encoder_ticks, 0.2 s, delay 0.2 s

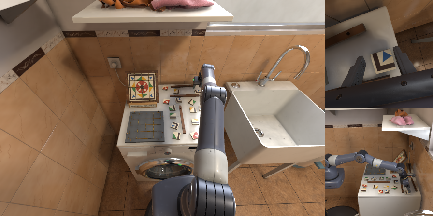R joints 18 82 15 5 62 -14, 795 -222 43, 36 -3 -93, -11 -99 0, 55. Torso joints 538. Base. Camera 21 144 711, 66 -7 -75, -11 -99 0
2255,2983,2216,2108,2754,1892,55,538,0,0,2048

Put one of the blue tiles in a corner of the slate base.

2256,2994,2201,2108,2757,1893,55,538,0,0,2048
